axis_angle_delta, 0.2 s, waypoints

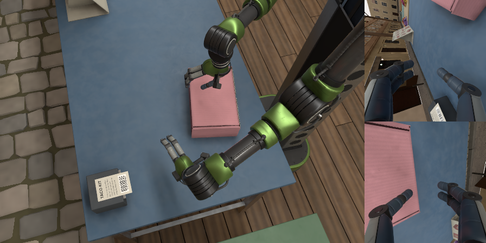R 436 29 166, 53 -7 -84, 84 -10 54, 50, tips 0 -34 146, 12 33 146, -12 33 146. L 576 236 149, 31 -87 -38, -13 36 -92, 46, tips 0 33 145, 12 -31 147, -12 -31 146. Base. Camera 608 595 1105, -9 -42 -90, -98 21 0

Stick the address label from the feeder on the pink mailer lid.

right position: 0.0 0.0 0.0; gripper: 5.0; thumb: 0.0 0.0 0.0; index: 0.0 -0.1 0.0; middle: 0.0 0.0 0.0
left position: 0.0 0.0 0.0; thumb: 0.0 0.0 0.0; index: 0.0 0.0 0.0; middle: 0.0 0.0 0.0
base: 4.2 -0.5 0.4
